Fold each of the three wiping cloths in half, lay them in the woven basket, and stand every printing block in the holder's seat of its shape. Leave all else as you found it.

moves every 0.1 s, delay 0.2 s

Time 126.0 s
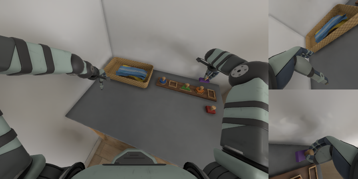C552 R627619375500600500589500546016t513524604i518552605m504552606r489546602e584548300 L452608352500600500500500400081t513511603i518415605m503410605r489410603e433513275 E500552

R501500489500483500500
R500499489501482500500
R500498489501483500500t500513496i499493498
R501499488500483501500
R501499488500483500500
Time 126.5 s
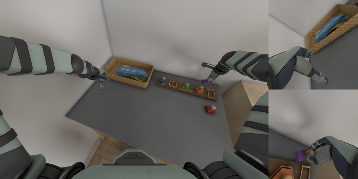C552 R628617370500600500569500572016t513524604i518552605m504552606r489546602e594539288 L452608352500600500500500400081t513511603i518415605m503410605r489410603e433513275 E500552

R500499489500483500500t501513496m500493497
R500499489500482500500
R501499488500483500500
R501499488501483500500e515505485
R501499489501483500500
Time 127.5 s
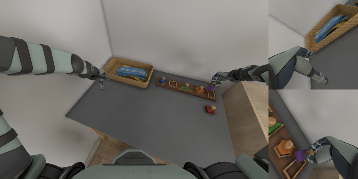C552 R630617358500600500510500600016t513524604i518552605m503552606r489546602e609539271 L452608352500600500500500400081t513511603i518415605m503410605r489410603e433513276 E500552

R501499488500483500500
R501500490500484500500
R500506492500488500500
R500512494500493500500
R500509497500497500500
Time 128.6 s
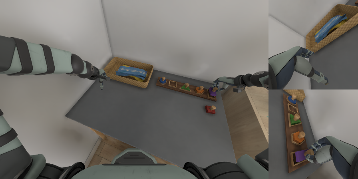C552 R631621351500600500471500596016t513524604i518552605m503552606r489546602e613544268 L452608352500600500500500400081t513511603i518415605m503410605r489410603e433513276 E500552

R499500498502499499500
R498501497504498498500t500513497
R499502496504499497500
R499502497503499498500
R499503498502499499500
R499505499
R499507499
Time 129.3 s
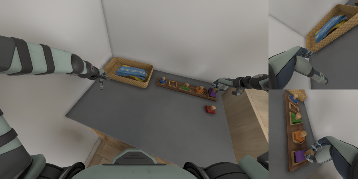C552 R631623351503600505468496595016t513524604i518552605m503552606r489546602e614544266 L452608352500600500500500400081t513511603i518415605m503410605r489410603e433513276 E500552

R499506499
R499504499
R499502499
Rt500514496i499492498m501492497
Rt500515495i499491497
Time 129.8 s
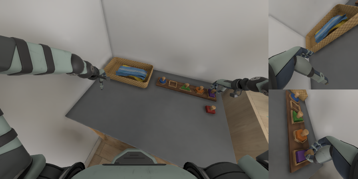C552 R631626351504600506468496595016t513524605i518552605m503552606r489546602e615546267 L452608352500600500500500400081t513511603i518415605m503410605r489410603e433513276 E500552

Rt500516495
Rm500491496
Rt500512497i500493498m500493497
Rt500504499i500498499m500498499
Rt500499500i500501500m501500500
Rm501501500r500501500
Rt500499500i500501500r500502500
Rt500499500i500501500m500501500
Rt500497500i500503500m500503500r500504500
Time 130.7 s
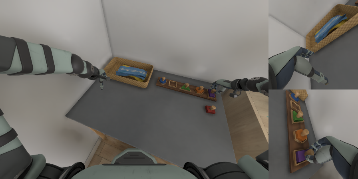C552 R631626351504600506468496595018t512523604i518554605m504553606r489546602e615546267 L452608352500600500500500400081t513511603i518415605m503410605r489410603e433513276 E500552

Rt500493500i500507500m500509499r500509500
Rt500494500r500509500
Rt500497500m500505499r500510500
Rm500501500r500507500
Rt500501500
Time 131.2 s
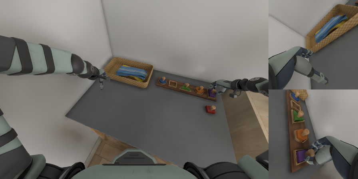C552 R631627351503600506468496595030t512517605i518560605m504561605r489554602e615546267 L452608352500600500500500400081t513511603i518415605m503410605r489410603e433513276 E500552

R499496499t501500500i500501500m500501500r500504500
R499487499t500497500i500503500m500503500r500504500
R498478497500499500500t500497500i500503500
R495478490500494500500
R491483482499489500500
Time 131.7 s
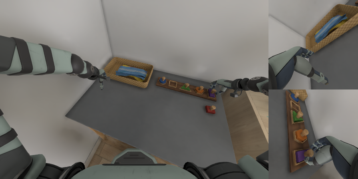C552 R631625351503600506468496595034t513516604i518562605m504563605r489563602e614545266 L452608352500600500500500400081t513511603i518415605m503410605r489410603e433513276 E500552

R488491477499485500500
R487497475499483500500
R487499474498482501500
R487499474498482501500
R487499474498482500500
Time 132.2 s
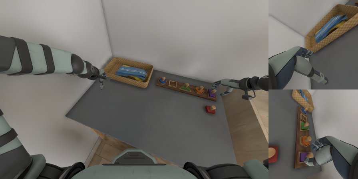C552 R627618341502600505449497586038t512514604i518564605m504565605r489565602e614539260 L452608352500600500500500400081t513511603i518415605m503410605r489410603e433513276 E500552

R486499474498482500500
R486500475498483501500
R488501476498484501500
R491508481499487500500
R494514488500492500500
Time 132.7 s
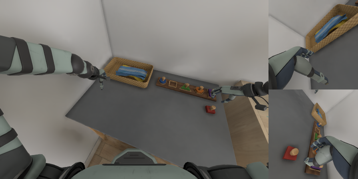C552 R620618327500600501423499563038t512514604i518564605m504565605r489565602e613535256 L452608352500600500500500400081t513511603i518415605m503410605r489410603e433513276 E500552

R497510494499496500500
hold
hold
hold
hold
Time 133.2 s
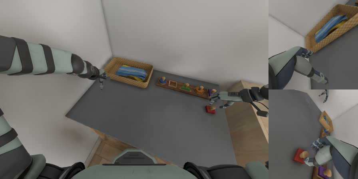C552 R618622321500600500414500552038t512514604i518564605m504565605r489565602e612535258 L452608352500600500500500400081t513511603i518415605m503410605r489410603e433513276 E500552

R499499499
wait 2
R499507499501501500500
R499515498
R499517497
R499514498
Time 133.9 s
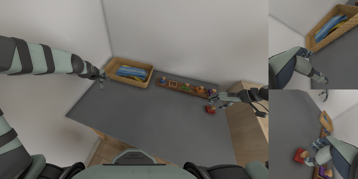C552 R618625322500600500415499552038t512514604i518564605m504565605r489565602e613536258 L452608352500600500500500400081t513511603i518415605m503410605r489410603e433513276 E500552

R499507499
R499501499
hold
Rt500503500i500498500m500498500r500498500
Rt500506500i500495500m500495500r500495500
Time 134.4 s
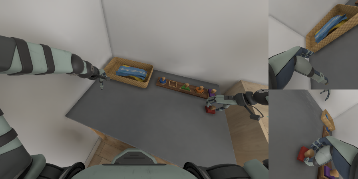C552 R617630321500600500415499552038t512514604i518564605m504565605r489565602e614539259 L452608352500600500500500400081t513511603i518415605m503410605r489410603e433513276 E500552

Ri500495500
Rt500505500i500495500m500495500r500495500
Rt500504500i500495500m500495500r500495500
Rt500504500i500495500m500495500r500495500
Rt500504500i500495500m500495500r500495500
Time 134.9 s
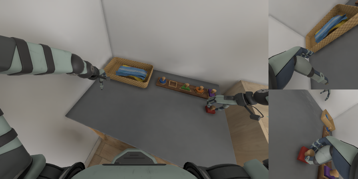C552 R617630321500600500415499552026t513520604i518559605m504559605r489559602e614539259 L452608352500600500500500400081t513511603i518415605m503410605r489410603e433513276 E500552

Rt500504500i500494500m500495500r500495500
Rt500502500i500494500m500495500r500495500
Rt500503499i500498499m500499499r500495500
Rt501510497i500496498m500498499
Rt502517495i500493497m500497498
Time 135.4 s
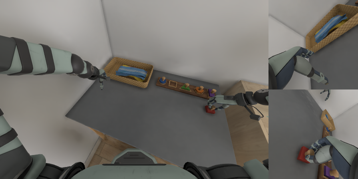C552 R617630321500600500415499552018t513522605i518553606m504553606r489551602e614539259 L452608352500600500500500400081t513511603i518415605m503410605r489410603e433513276 E500552

R499497499t502518494i499491497m500496498
R499487499i499490497m500494498r500499500
R499475499t501516495
R498465499e489481497
R496461501t501515495i500489496e485479501
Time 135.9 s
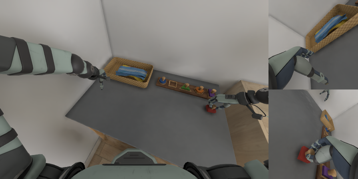C552 R618626321500600500415499553016t513526604i518553605m503554605r489548602e614538258 L452608352500600500500500400081t513511603i518415605m503410605r489410603e433513276 E500552

R487467512e485484506
R476479524500501500500e489492511
R469489532500502500500
R466495536500503500500
R465498537500503500500
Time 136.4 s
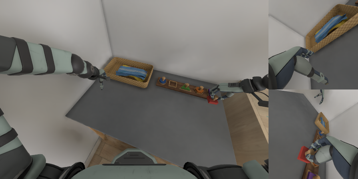C552 R610610329500600501415500553015t513525604i519552605m503554605r489548602e607529260 L452608352500600500500500400081t513511603i518415605m503410605r489410603e433513276 E500552

R464499536
R465499536501502500500
R466498536501503500500
R465498536
R464499536500502500500
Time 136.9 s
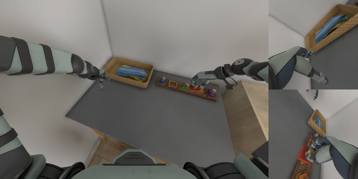C552 R591610350500600500418500557015t513525604i519552605m503554606r489548602e601530273 L452608352500600500500500400081t513511603i518415605m503410605r489410603e433513276 E500552

R466499536500503500500
R468502534
R477512523501501500500
R487522511501501500500
R495523503
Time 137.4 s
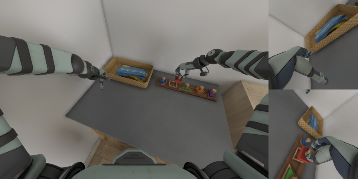C552 R572612369500600500420500560015t513525604i519552605m503554606r489548602e591535288 L452608352500600500500500400081t513511603i518415605m503410605r489410603e433513276 E500552

R499518500
R500510499
R500503499
Ri498491497m501493497
hold
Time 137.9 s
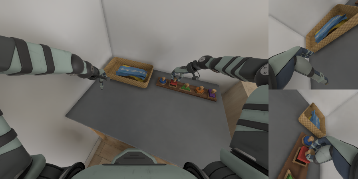C552 R570621371499600501420499560015t513525604i519552605m503554606r489548602e589541293 L452608352500600500500500400081t513511603i518415605m503410605r489410603e433513275 E500552

hold
hold
hold
R500501499502501498500
R500502499504501497500
R500502500504500498500
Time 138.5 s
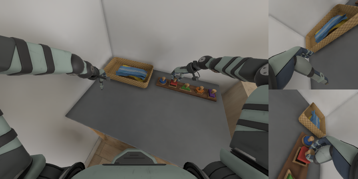C552 R570622371500600501420499560015t513525604i517552605m504554605r489548602e589541293 L452608352500600500500500400081t513511603i518415605m503410605r489410603e433513276 E500552

R500502500503500499500
R500505499
R499506499
R499507499
R499506499
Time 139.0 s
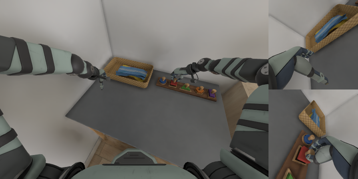C552 R571624372503600506421498561015t513525604i517552605m504554605r489548602e589540293 L452608352500600500500500400081t513511603i518415605m503410605r489410603e433513276 E500552

R500504499
R500502499
hold
hold
hold
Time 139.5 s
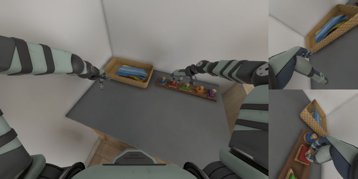C552 R571627372503600506421498561015t513525604i517552605m504554605r489548602e589542294 L452608352500600500500500400081t513511603i518415605m503410605r489410603e433513276 E500552

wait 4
R500500499t501508498i500495499m500496499
Rt500499500i500499500m500499500
Ri500501500m500501500r500501500
hold
Rt500500499i500501500m500501500r500502500
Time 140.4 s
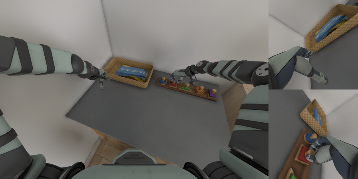C552 R571627372502600506421498561017t512524604i518553605m503554606r489548602e589543294 L452608352500600500500500400081t513511603i518415605m503410605r489410603e433513276 E500552

Rt500499500i500501500m500501500r500502500
Rt500495500i500505500m500506500r500506500
Rt500494500i500508499m500507499r500509500
Rt500496500i500506500m500505499r500510500
Rm500502500r500508500
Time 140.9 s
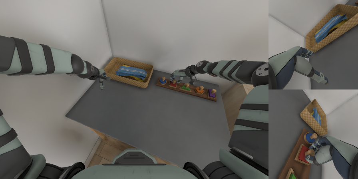C552 R571627372503600506421498561024t512521604i518557605m503558606r489552602e589543294 L452608352500600500500500400081t513511603i518415605m503410605r489410603e433513276 E500552

R499492499t500498500i500502500m500501500r500506500
R499481498t500495500i500505500m500505500r500507500
R500474495501502500500t500491500i500508500m500508500r500509500
R502471490500505500500t501489500i500510500m500510500r500510500
R506476484499509500500t501489500i500510500m500510500r500510500
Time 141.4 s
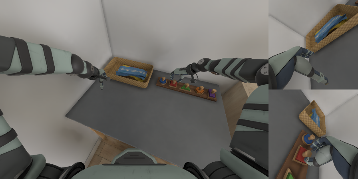C552 R571622371503600506421498561036t512515604i518564605m503564605r489565602e589540293 L452608352500600500500500400081t513511603i518415605m503410605r489410603e433513275 E500552

R508488476499514501500
R510497471499516501500e510483475
R511499470499517501500
R511499471499517501500
R510499471499517501500
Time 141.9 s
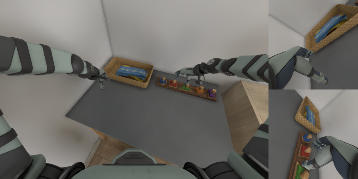C552 R576614360503600505438498578060t513503604i518575605m503575605r489576602e592529281 L452608352500600500500500400081t513511603i518415605m503410605r489410603e433513276 E500552

R510499470499518501500
R510499470498517501500
R511499470498517501500
R510499471499517500500
R510499472499517500500
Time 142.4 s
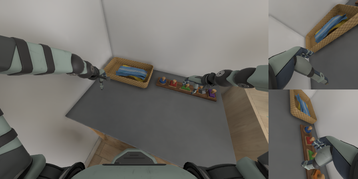C552 R582614344501600502467499594060t513503604i518575605m503576605r489576602e595521267 L452608352500600500500500400081t513511603i518415605m503410605r489410603e433513276 E500552

R510499473499516501500
R508499477499513501500e492491488
R506499483499510500500e484488497
R503499490499506500500e484491503
R500499496e492496503
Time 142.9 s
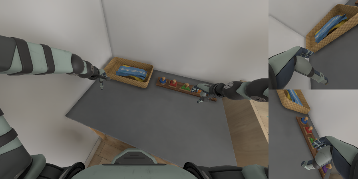C552 R588614330500600500496500600060t513503604i518575605m503576605r489576602e593515256 L452608352500600500500500400081t513511603i518415605m503410605r489410603e433513276 E500552

Re498499502
hold
hold
R504500489e490495502
R509500479e480490501
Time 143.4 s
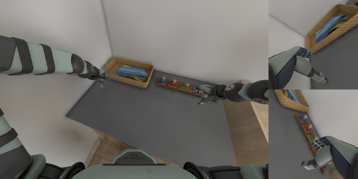C552 R589614329500600499500501600060t513503604i518575605m503576605r489576602e589513256 L452608352500600500500500400081t513511603i518415605m503410605r489410603e433513276 E500552

R513499469e477489500
R516499461e480490499
R517499460e487493498
R516499464e493497498
R512500472e495499501
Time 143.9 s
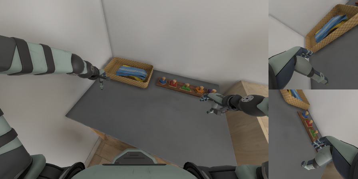C552 R596614314501600499499501600060t513503604i518575605m503576605r489576602e581508256 L452608352500600500500500400081t513511603i518415605m503410605r489410603e433513276 E500552

R508500481e497500505
R504500490e498501505
hold
hold
hold
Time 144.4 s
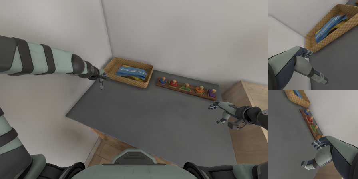C552 R601614303500600499499501600060t513503604i518575605m503576605r489576602e578507256 L452608352500600500500500400081t513511603i518415605m503410605r489410603e433513276 E500552

hold
hold
hold
hold
hold
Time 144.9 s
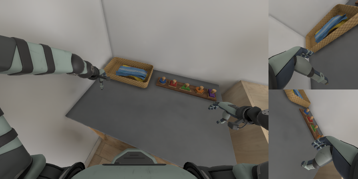C552 R601614303501600499499501600060t513503604i518575605m503576605r489576602e578507256 L452608352500600500500500400081t513511603i518415605m503410605r489410603e433513276 E500552

hold
hold
hold
hold
hold
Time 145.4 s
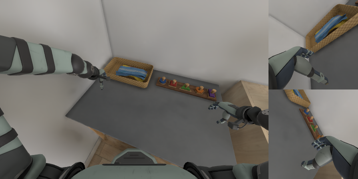C552 R601614303501600499499501600060t513503604i518575605m503576605r489576602e578507256 L452608352500600500500500400081t513511603i518415605m503410605r489410603e433513276 E500552

done
